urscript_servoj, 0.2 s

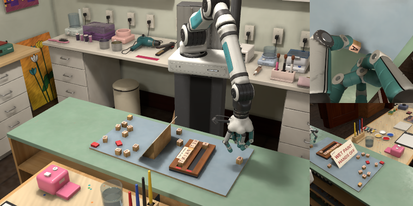R joints -34 48 89 0 43 -102, 549 337 79, 0 0 -100, -72 70 0, 30, tips 0 -37 146, -14 4 119, 10 13 147, -10 13 147, 20 7 92. Torso joints 723. Base. Camera 1795 496 927, -82 -34 -46, -37 93 -4
servoj([-0.6011, 0.8296, 1.5577, 0.0066, 0.7536, -1.7765])
rq_move(207)
set_thumb([0.000, -0.037, 0.146])
set_index([-0.014, 0.004, 0.119])
set_middle([0.010, 0.013, 0.147])
set_ring([-0.010, 0.013, 0.147])
set_little([0.020, 0.007, 0.092])
set_torso([0.723])
set_base([0.000, 0.000, 0.0000])

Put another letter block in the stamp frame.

servoj([-0.6169, 0.8803, 1.5079, 0.0049, 0.7551, -2.1084])
rq_move(206)
set_index([-0.017, 0.005, 0.115])
set_middle([0.009, 0.013, 0.146])
set_little([0.020, 0.007, 0.093])
